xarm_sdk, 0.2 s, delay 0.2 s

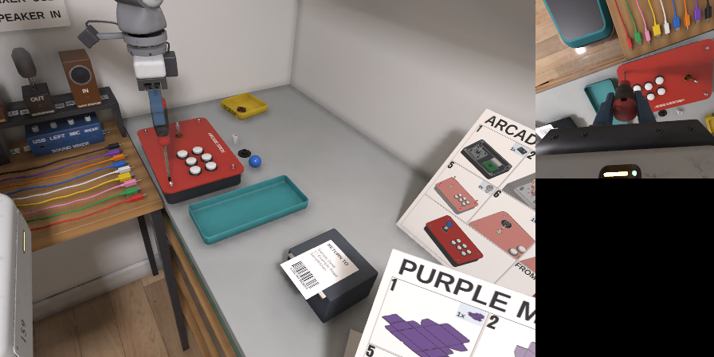R 427 253 230, 0 0 -100, 20 98 0, 31. Base. Camera 319 -346 554, 40 66 -63, 88 -48 6
arm.set_servo_cartesian([426.6, 252.7, 230.4, 179.9, 0.0, 168.4])
arm.set_gripper_position(239)
base.move(0.0, 0.0, 0.0)

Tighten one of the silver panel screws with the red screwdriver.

arm.set_servo_cartesian([426.4, 251.5, 231.1, 180.1, 0.4, 221.8])
arm.set_gripper_position(167)
base.move(-0.2, 0.0, 0.0)
